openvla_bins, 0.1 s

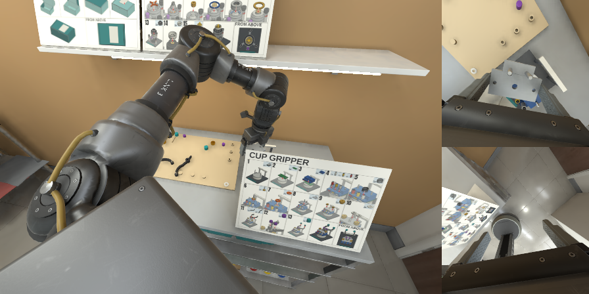R 538 142 230, 0 72 69, 72 48 -50, 110. L 137 6 703, -7 62 78, 88 -32 34, 99. Base. Head 44 44. Camera 638, 0 -72 -70

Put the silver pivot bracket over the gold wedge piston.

128 128 128 128 128 128 255 136 129 128 128 143 143 208 128 128 128 128 128
